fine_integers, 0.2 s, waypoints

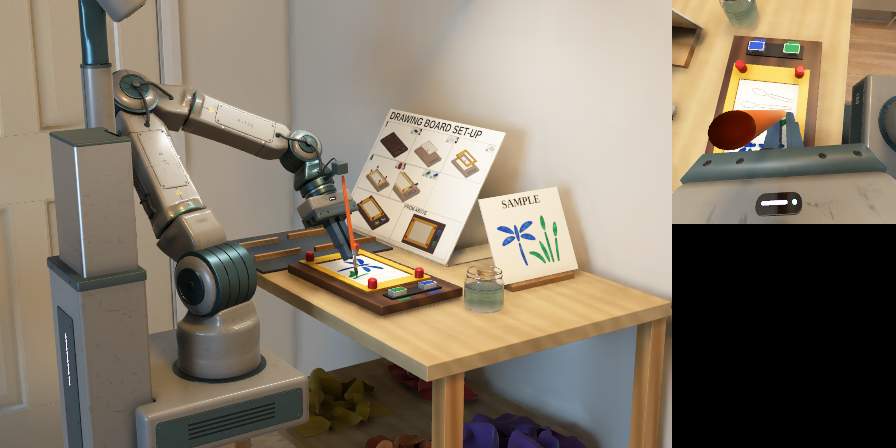R 368 60 69, 14 -57 -81, -97 -24 0, 6. Base. Camera -645 -1563 631, 50 83 -25, 85 -52 -1
36838,6010,6921,21080,-16424,6805,617,0,0,0

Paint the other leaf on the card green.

37878,6201,6817,21143,-16454,6831,0,8,8,-3
